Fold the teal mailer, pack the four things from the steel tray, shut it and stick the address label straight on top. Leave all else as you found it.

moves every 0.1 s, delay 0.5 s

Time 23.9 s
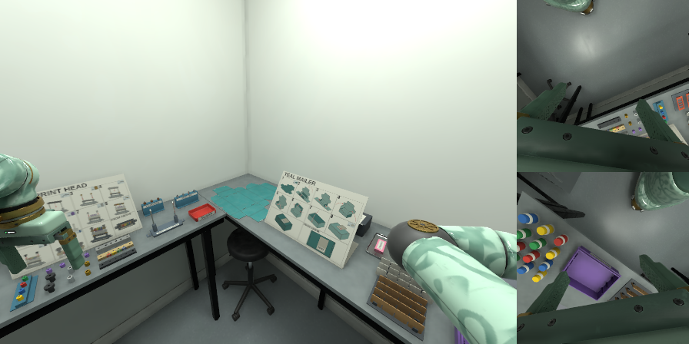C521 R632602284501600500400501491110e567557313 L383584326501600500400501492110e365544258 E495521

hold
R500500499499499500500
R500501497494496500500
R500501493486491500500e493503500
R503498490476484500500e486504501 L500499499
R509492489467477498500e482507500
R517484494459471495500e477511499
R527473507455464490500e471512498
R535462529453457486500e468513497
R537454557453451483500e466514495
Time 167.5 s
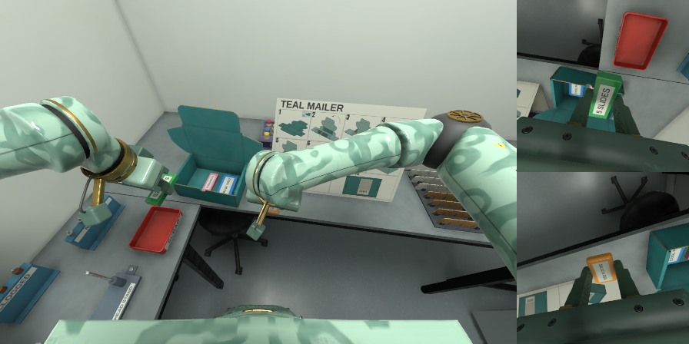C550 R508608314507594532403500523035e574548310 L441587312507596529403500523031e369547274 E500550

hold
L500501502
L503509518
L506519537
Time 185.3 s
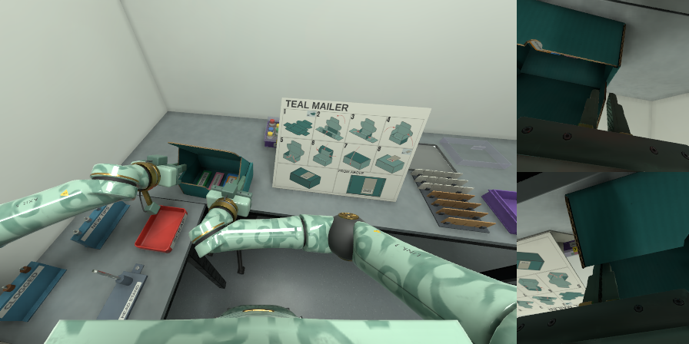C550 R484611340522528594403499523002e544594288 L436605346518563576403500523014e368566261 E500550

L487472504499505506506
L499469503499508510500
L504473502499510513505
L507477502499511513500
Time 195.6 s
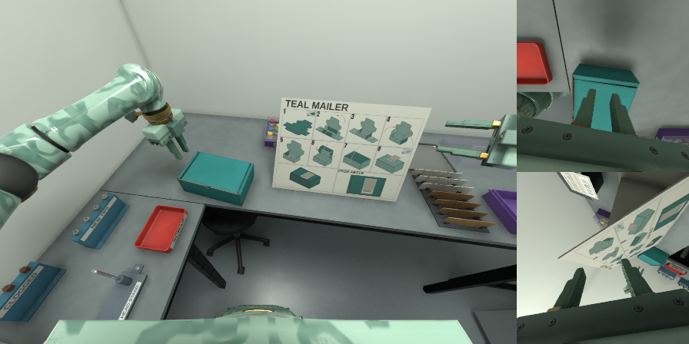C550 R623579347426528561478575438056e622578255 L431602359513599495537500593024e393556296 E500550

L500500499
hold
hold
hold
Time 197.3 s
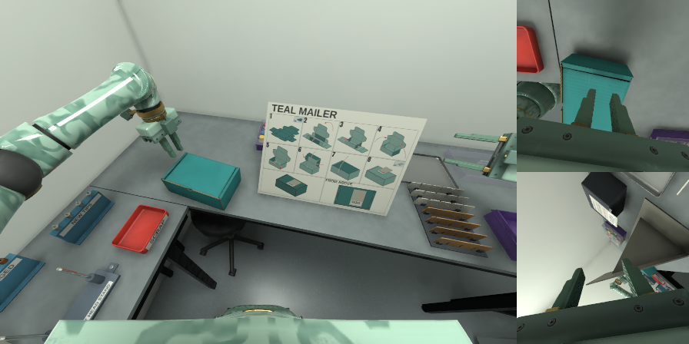C550 R630585347423525559484582445059e622574264 L430602359513599495538500593024e394556296 E500550

hold
hold
hold
R488513508
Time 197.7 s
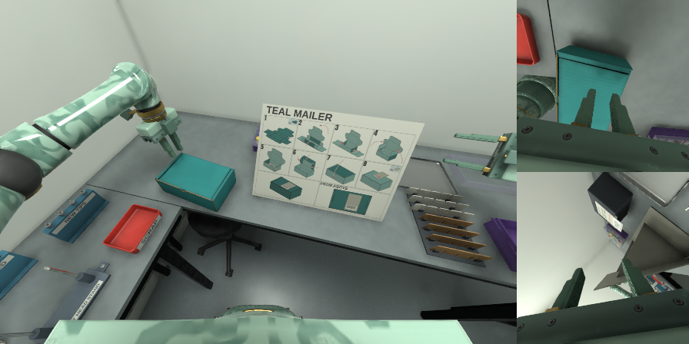C550 R630584347423525559484582445059e622574263 L430602359513599495538500593024e394556297 E500550

R478528517
R472535523
R471532525
R469530525
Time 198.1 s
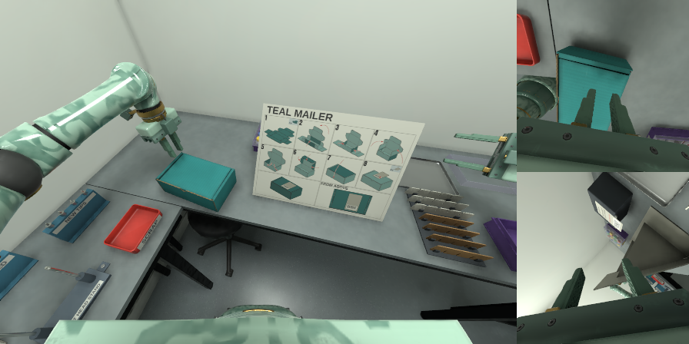C550 R630585347423525559484582445059e621574263 L430602359513599495538500593024e393556297 E500550

R468527525
R470522524
R473515521500500500500
R483508513
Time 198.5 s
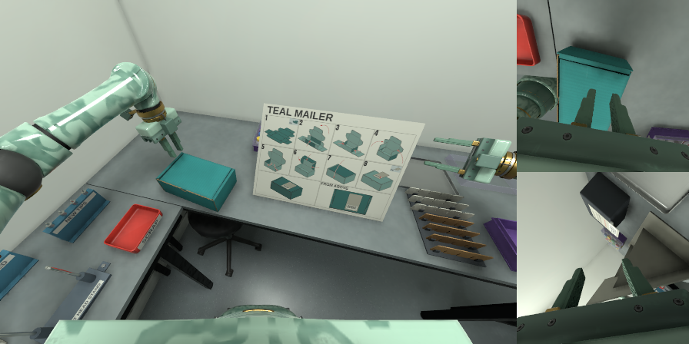C550 R621596354423525559484582445059e614581268 L430602359513599495538500593024e393556297 E500550

hold
hold
hold
hold
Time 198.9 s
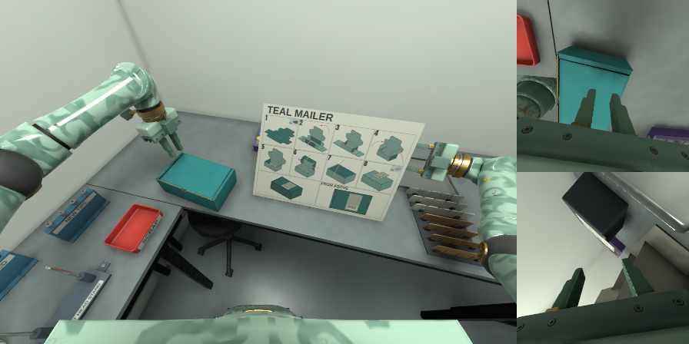C550 R608606364423525559484582445059e606584275 L430602359513599495538500593024e393556297 E500550

hold
R501499499
hold
hold
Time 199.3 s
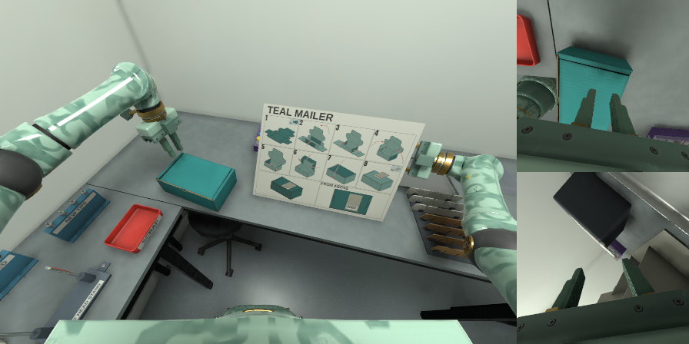C550 R605608367423525559484582445059e606584276 L430602359513599495538500593024e393556297 E500550

hold
R487503508
R475506516
R473507518
R479505515
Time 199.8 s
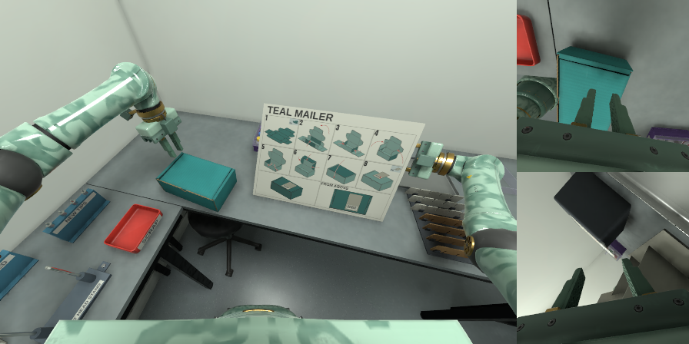C550 R606608366423525559484582445059e606584276 L430602359513599495538500593024e393556297 E500550

R489503508
R497501502
hold
R500500499500500500460
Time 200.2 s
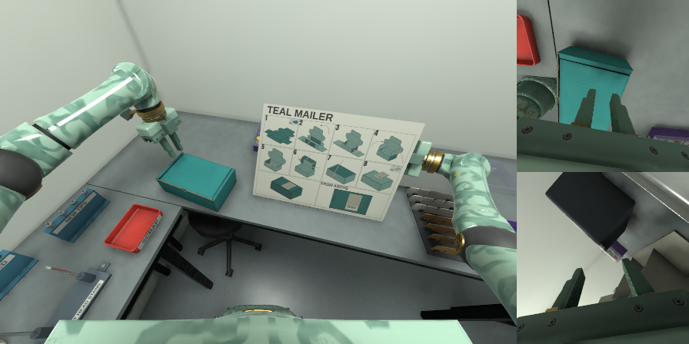C550 R598610371423525559484582445059e602586278 L430602359513599495538500593024e393556297 E500550

R500499500500500500460
R500499500500500500460
R500499500500500500476
hold
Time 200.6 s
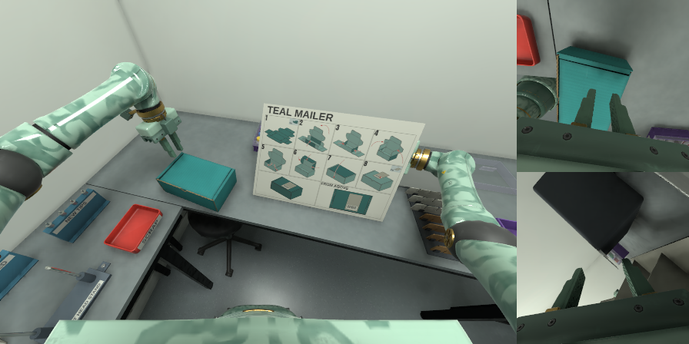C550 R595611374423525559485582445059e600586280 L430602359513599495538500593024e393556297 E500550

hold
R500498499
R500493499
R500486499
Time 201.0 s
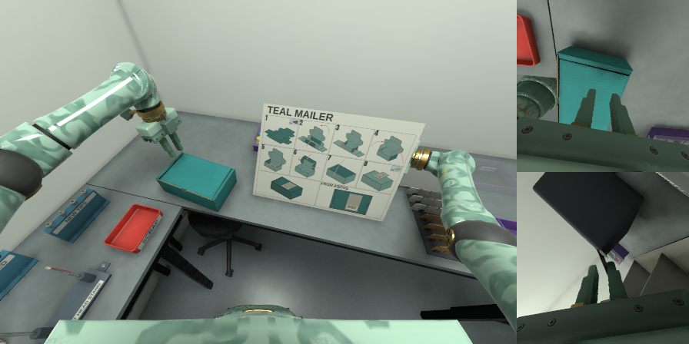C550 R595611374423525559485582445000e600585280 L430602359513599495538500593024e393556297 E500550

R500476499
R500469499
R500463499
R500463499
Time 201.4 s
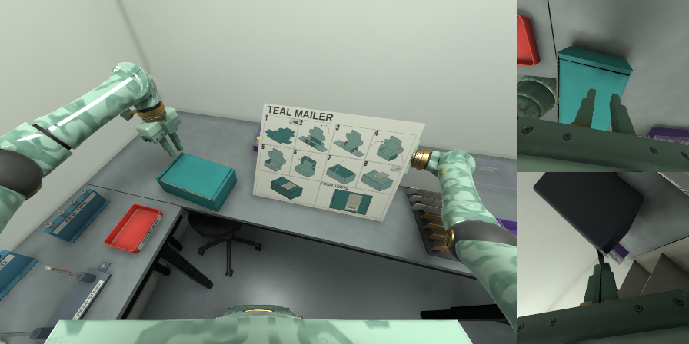C550 R595609374423525559485582445000e600586280 L430602359513599495538500593024e393556297 E500550

R500475499
hold
R499498500
hold
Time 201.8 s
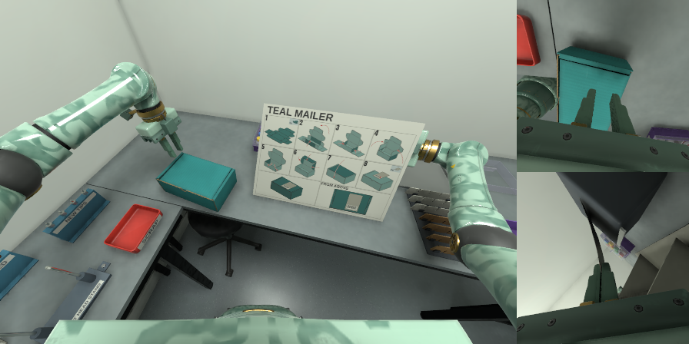C550 R595598374423525559485582445000e603586278 L430602359513599495538500593024e393556297 E500550

R501496499
R507479496500499500500
R512459493500498501500
R511447489500498501500
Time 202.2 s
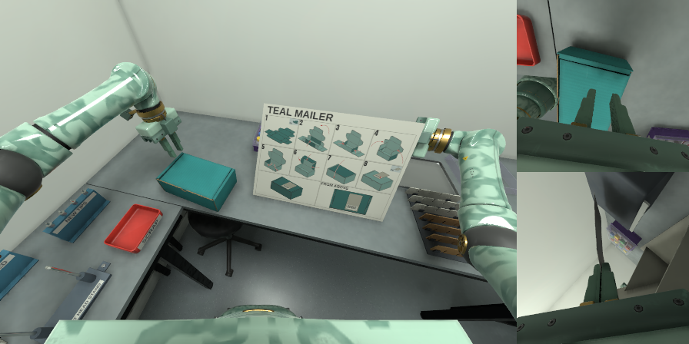C550 R595592374423525559485582445000e604585277 L430602359513599495538500593024e393556297 E500550

R504445487500498501500
R494446485
R484449483500498501500
R474454481
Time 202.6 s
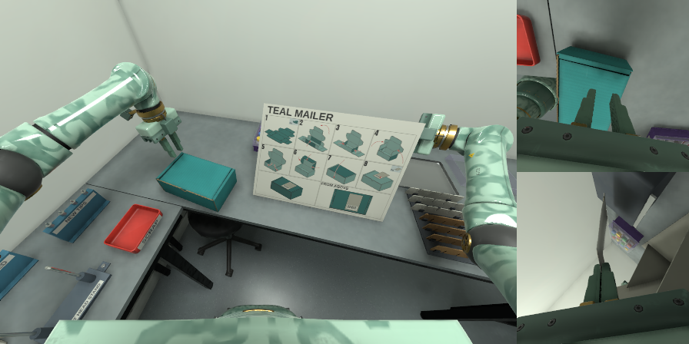C550 R598583372422525558485582444000e607582277 L430602359513599495538500593024e393556297 E500550

R467459481e509498489
R460465481500499501500
R456470481
R452477482500499502500
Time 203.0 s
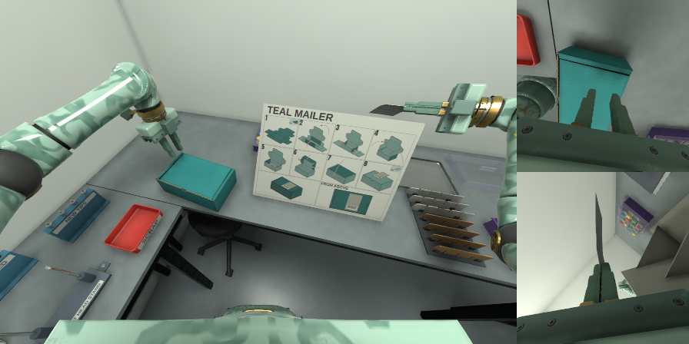C550 R596561367421524556485581444000e613577275 L430602359513599495538500593024e393556297 E500550

R450481482
R448486483
R447490484
R446494485e489508508
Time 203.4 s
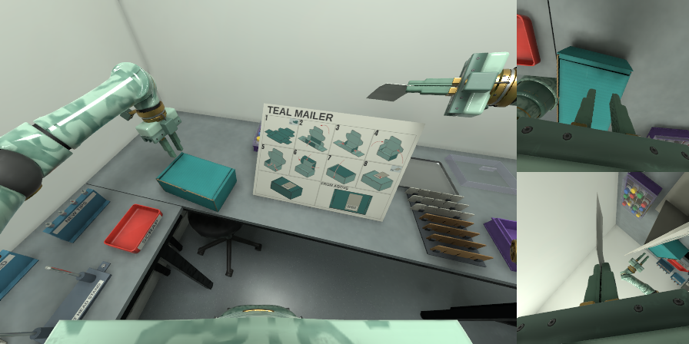C550 R578545358420524555485581443000e615576271 L430602359513599495538500593024e393556297 E500550

R446496486e486509511
R446499487e484509513
R446502487500501501500e482509514
R446505487e478510515
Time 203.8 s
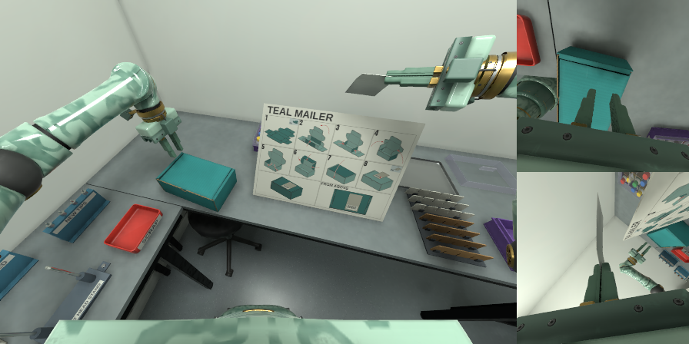C550 R559540352420523555484581443000e614578271 L430602359513599495538500593024e393556297 E500550

R446507488500501500500e474511517
R446510489e469512517
R446513490500501500500e465514515
R447515491500502500500e461516513
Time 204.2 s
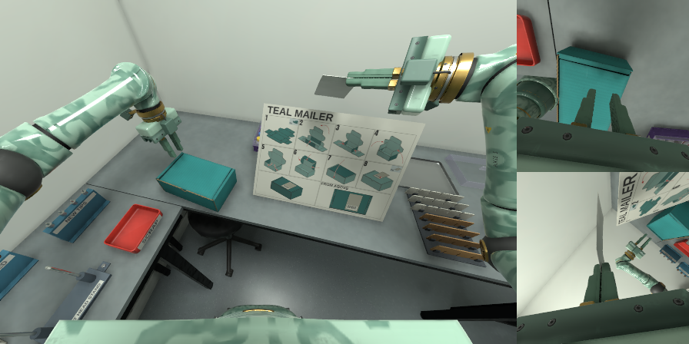C550 R533540346420522556483581443000e607582276 L430602359513599495538500593024e393556297 E500550

R449517492500502499500e458518509
R450521493500502499500e456519505
R450523494500502499500e455520499
R451526495500503500500
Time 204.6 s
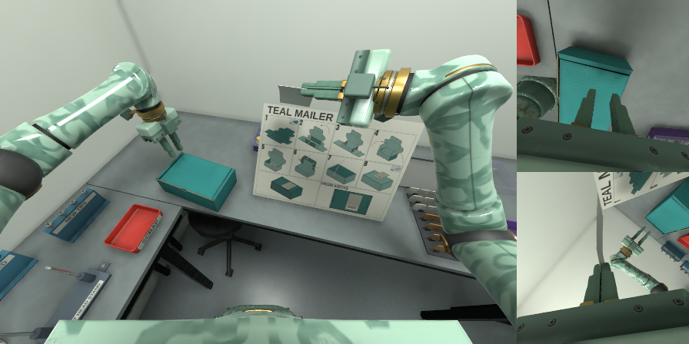C550 R513544342421523557483581444000e595587283 L430602359513599495538500593024e393556297 E500550

R453527496500503500500
R455531497500503499500
R456534499500503499500
R458537501500503499500
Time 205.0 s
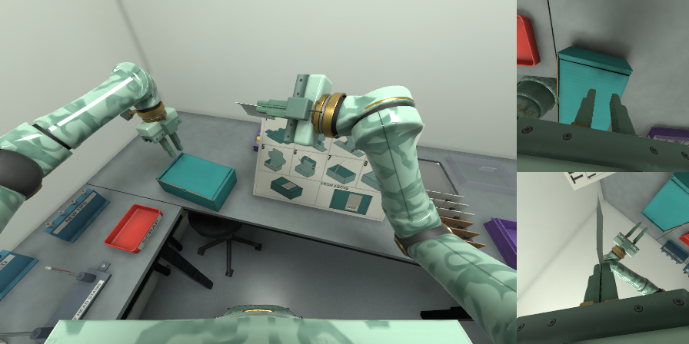C550 R491553339423523559482581444000e576595285 L430602359513599495538500593024e393556297 E500550

R461539502500503499500
R464542503500503498500
R467543504500504498500
R472541505500504499500
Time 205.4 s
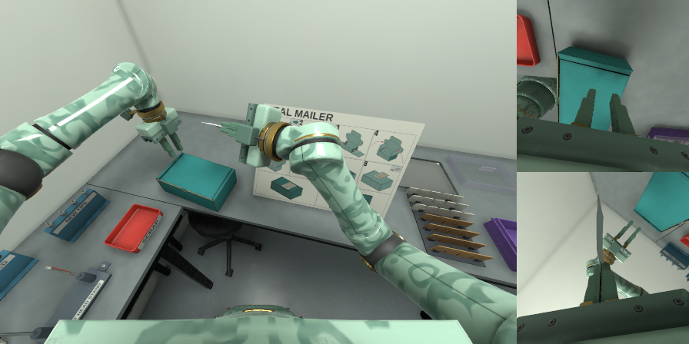C550 R472565338425524562480581445000e560602280 L430602359513599495538500593024e393556297 E500550

R478536505500503499500
R489523503
hold
hold
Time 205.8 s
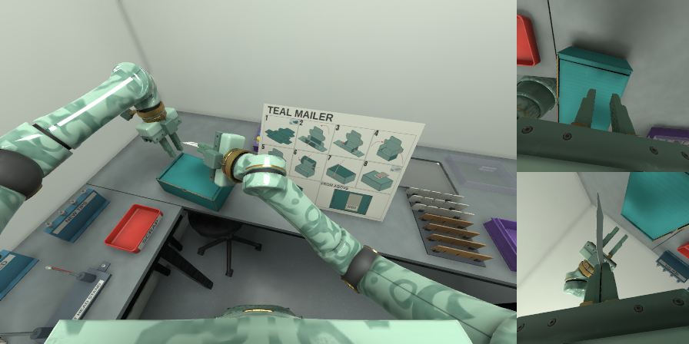C550 R456582339429525566479582446000e549606273 L430602359513599495538500593024e393556297 E500550

hold
hold
R500500501
R501505501
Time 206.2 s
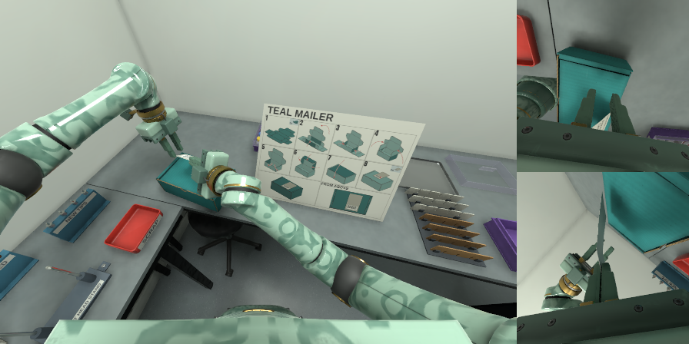C550 R450591340431525567478582447000e545608270 L430602359513599495538500593024e393556297 E500550

R501514500
R500520496
R497519491
R495518487 L511501495
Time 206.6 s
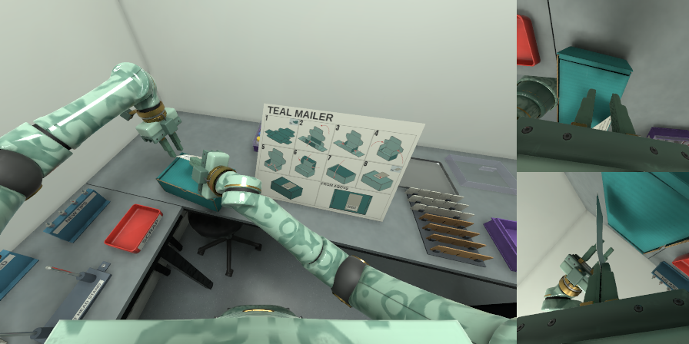C550 R450592340431526567479582447000e545607270 L430602359513599495538500593024e393556297 E500550

R495518488 L529505488
R497520490 L542510482
R498521493 L545513481
R499520495 L537517484
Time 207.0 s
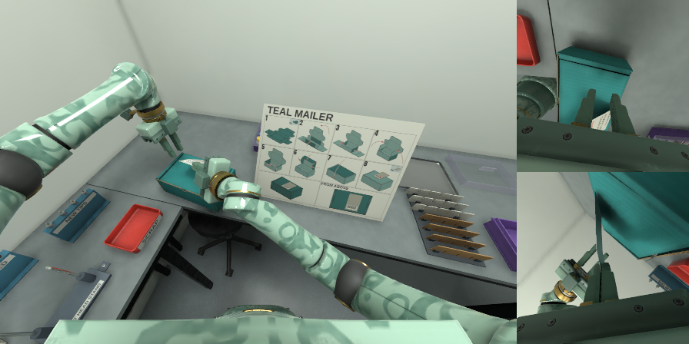C550 R450598339431526567479582447000e546609267 L430602359513599495538500593024e393556297 E500550

R499515497 L526521489
R499508498 L514521494
L506517497
R500500499 L501511499
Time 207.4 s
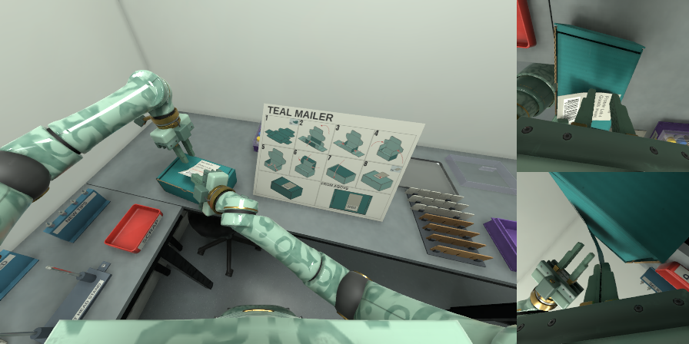C550 R448608335431525567478582447000e546611262 L447607352513599495538500593024e396559298 E500550

L500507499
hold
hold
R500499500500500500511
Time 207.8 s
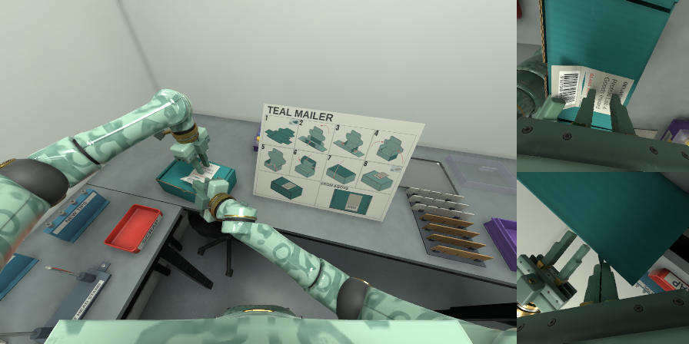C550 R448611334431525567478582447000e546612260 L452614350513599495538500593023e399564298 E500550

R502497498 L500506499
R510493490
R521489480 L499504500
R533484476 L500499500
R540477478500500500525 L499493497
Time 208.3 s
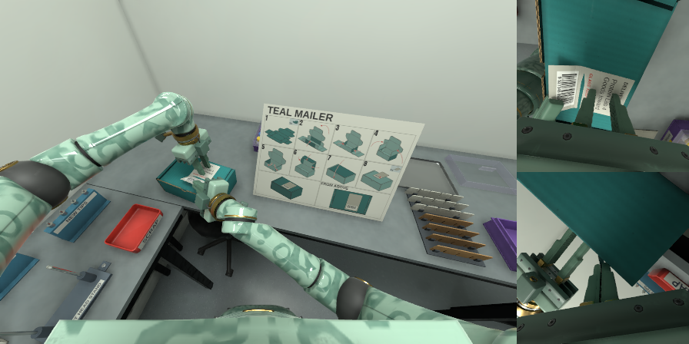C550 R448611335431525567478582447000e546612260 L452614351513599496538499593023e399564298 E500550

R544472488 L492491481
R545470498500500500533 L486494467
R542470504e532494509 L488502472
R536474506 L495508488
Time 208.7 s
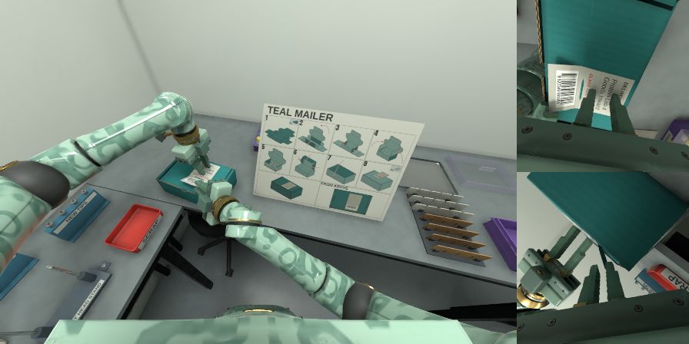C550 R456607328431525567478582447011e553614256 L452614350513599495538500593023e399564298 E500550

R523484506 L499510499
L500509501
R501499500
L499502499
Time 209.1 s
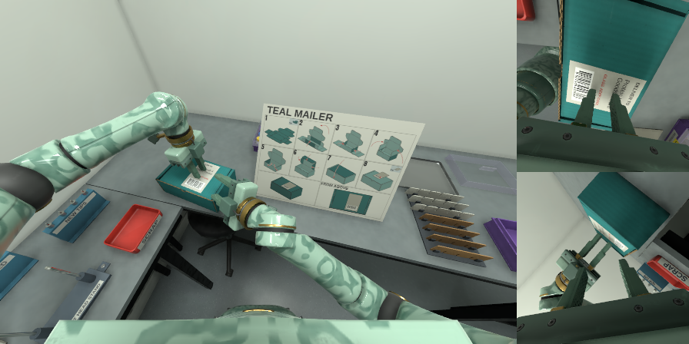C550 R472597325431525567478582447070e568614256 L449612342513599495538500593024e390563293 E500550

L495485501
L489466504500500500515
L476459509
L463467514500500500529
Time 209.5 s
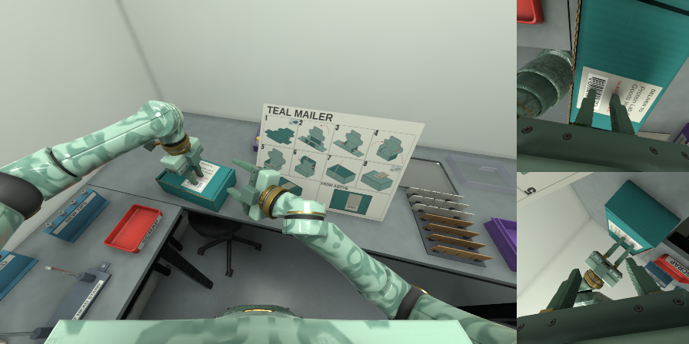C550 R479591327431525567478582447070e572612258 L448614341513599495538500593024e390564292 E500550

L454476519
L451481520499500500513
L454484518
L462486515
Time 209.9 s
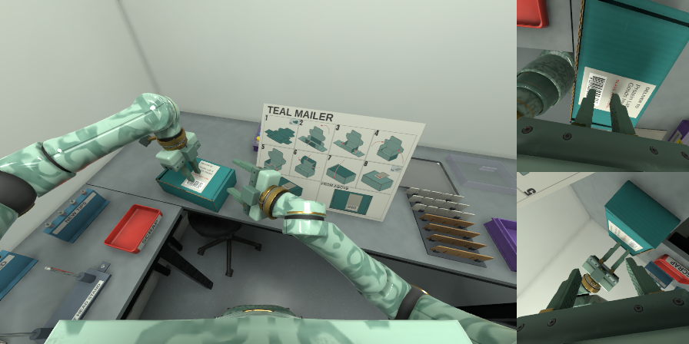C550 R479591326431525567478582447070e573612257 L445606342513599495538499593039e387558292 E500550

L477492509
L491497503
hold
hold
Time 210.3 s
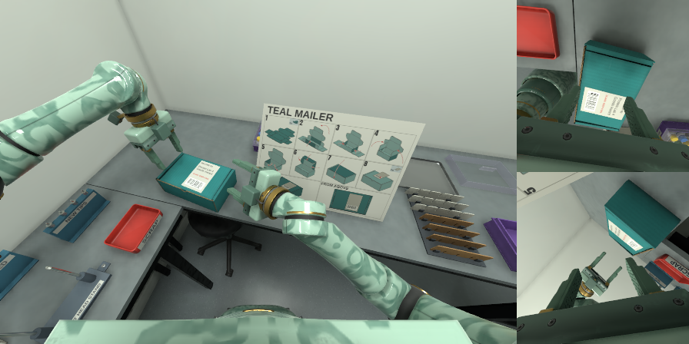C550 R479591326431525567478582447070e573612257 L424595350514599494538500593069e383552290 E500550

hold
hold
R500500500 L501500500
hold
